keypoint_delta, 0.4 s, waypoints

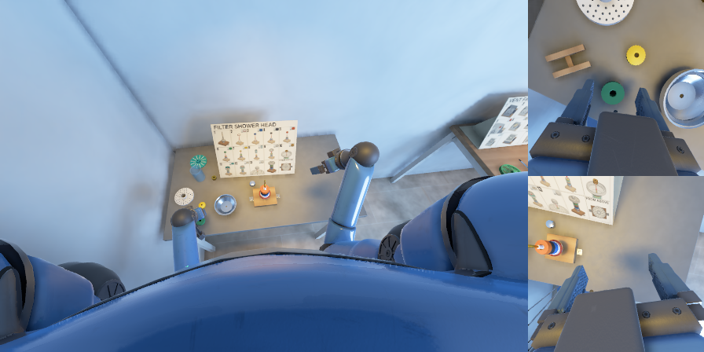R 245 630 395, -20 90 39, 89 0 45, 94. L -319 842 248, -15 93 32, 90 -1 44, 65. Base. Camera 905, 0 88 48, 100 0 0

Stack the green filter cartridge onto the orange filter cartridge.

R500500500 L500539501498500500498499500 B500500500
